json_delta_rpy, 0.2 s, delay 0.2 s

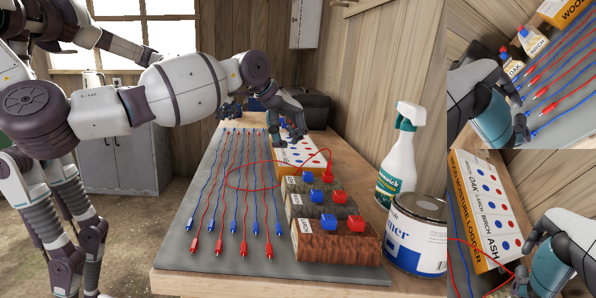R 865 -159 135, 23 -15 -96, 75 65 8, 11, tips 24 36 133, 26 81 136, 9 54 93. L 641 391 78, 9 25 -96, -100 0 -9, 3, tips 24 -41 133, 27 -76 136, 8 -54 93. Base. Camera 741 -882 377, -9 94 -33, 100 9 0

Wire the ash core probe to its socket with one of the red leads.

{"right": {"position": {"x": -2.1, "y": 5.2, "z": -8.1}, "rotation": {"roll": 1.3, "pitch": 1.6, "yaw": 0.0}, "grip": 0.07, "thumb": {"thumb_x": -0.1, "thumb_y": 2.0, "thumb_z": -1.0}, "index": {"index_x": 0.5, "index_y": -1.1, "index_z": -0.9}}}
